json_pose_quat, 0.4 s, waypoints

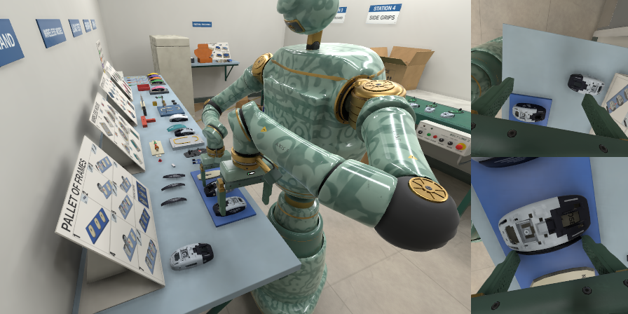R 322 -134 29, 1 5 -100, 100 -4 1, 93. L 366 203 200, 0 0 -100, 100 -5 0, 103. Base. Camera 564 584 583, -35 -79 -51, -92 40 2
{"right": {"position": [0.322, -0.134, 0.029], "rotation": [0.016, -0.722, -0.692, -0.022], "gripper": 0.093}, "left": {"position": [0.366, 0.203, 0.200], "rotation": [0.000, -0.726, -0.688, -0.001], "gripper": 0.103}, "base": [0.000, 0.000, 0.000]}

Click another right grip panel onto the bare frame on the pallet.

{"right": {"position": [0.322, -0.130, 0.028], "rotation": [0.015, -0.726, -0.687, -0.022], "gripper": 0.091}, "left": {"rotation": [-0.001, -0.722, -0.692, 0.001]}, "base": [-0.001, 0.000, 0.000]}
